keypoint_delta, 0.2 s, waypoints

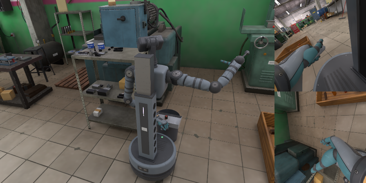R 664 574 1385, -35 19 92, 53 85 3, 96, tips 15 -12 123, 21 106 124, 4 106 125, -13 107 122, -28 104 102. L 168 1134 1286, 12 92 -38, -80 32 52, 0, tips 65 -97 77, 22 -47 83, 5 -47 80, -11 -42 76, -29 -48 77. Camera 1510, -3 48 88, 100 6 0

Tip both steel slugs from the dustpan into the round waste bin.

R500500500 L489509467498499497498499497t500502503i500500497m500499497r500499496l500500500
